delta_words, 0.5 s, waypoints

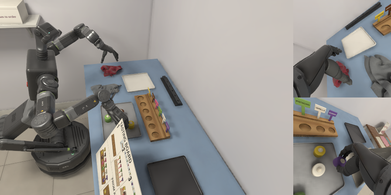R -88 859 724, 0 100 0, 88 0 -47, 30, tips 15 24 124, 24 68 125, 6 68 125, -10 42 56, -22 42 51. L -229 748 1264, 0 100 0, -92 0 -40, 96, tips 15 12 123, 21 -106 124, 4 -106 125, -13 -107 122, -28 -104 102. Base. Camera 1770, 5 66 75, 100 -7 0

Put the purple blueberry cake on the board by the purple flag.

R right 4 up 10 tipaway 0 close 15t501511498i499496499m500494498r500502499l500500500 L up 1 tipaway 0 B500500500
